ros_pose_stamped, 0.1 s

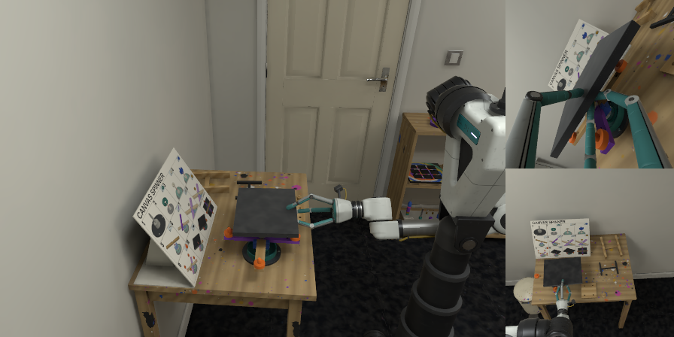R 461 -169 132, 99 0 -10, -10 0 -99, 6, tips 0 -18 198, 3 4 198, -4 4 198. Base. Camera 506 871 900, 6 -86 -50, -100 -7 0
pose: {position: {x: 0.4615, y: -0.1691, z: 0.1324}, orientation: {x: -0.527, y: 0.524, z: -0.473, w: 0.474}}
gripper: {position: 0.0059}
thumb: {thumb_x: 0.0000, thumb_y: -0.0178, thumb_z: 0.1983}
index: {index_x: 0.0035, index_y: 0.0037, index_z: 0.1982}
middle: {middle_x: -0.0035, middle_y: 0.0037, middle_z: 0.1979}
base: {forward: 0.0000, left: 0.0000, turn_left: 0.000}

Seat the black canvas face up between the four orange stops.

pose: {position: {x: 0.4599, y: -0.1651, z: 0.1322}, orientation: {x: -0.527, y: 0.522, z: -0.473, w: 0.475}}
gripper: {position: 0.0447}
thumb: {thumb_x: 0.0000, thumb_y: 0.0130, thumb_z: 0.1860}
index: {index_x: -0.0324, index_y: -0.0185, index_z: 0.1754}
middle: {middle_x: 0.0320, middle_y: -0.0183, middle_z: 0.1760}
base: {forward: 0.0000, left: -0.0002, turn_left: 0.000}
